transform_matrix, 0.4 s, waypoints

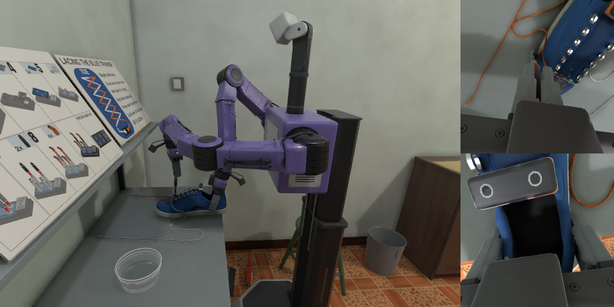R 347 -43 41, 28 1 -96, 0 -100 -1, 73. L 504 -98 150, -8 -1 -100, -35 94 2, 9. Base. Camera 321 885 567, -4 -95 -31, -100 4 2
right matrix: 0.960 0.001 0.279 0.347 -0.002 -1.000 0.009 -0.043 0.279 -0.009 -0.960 0.041; gripper: 0.073
left matrix: -0.934 -0.350 -0.076 0.504 -0.350 0.937 -0.011 -0.098 0.075 0.016 -0.997 0.150; gripper: 0.009
base: 0.000 0.000 0.000

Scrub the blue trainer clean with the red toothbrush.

right matrix: 0.962 -0.011 0.274 0.350 -0.011 -1.000 -0.003 -0.045 0.274 0.000 -0.962 0.037; gripper: 0.063
left matrix: -0.977 -0.205 -0.066 0.511 -0.207 0.977 0.040 -0.096 0.056 0.052 -0.997 0.147; gripper: 0.000
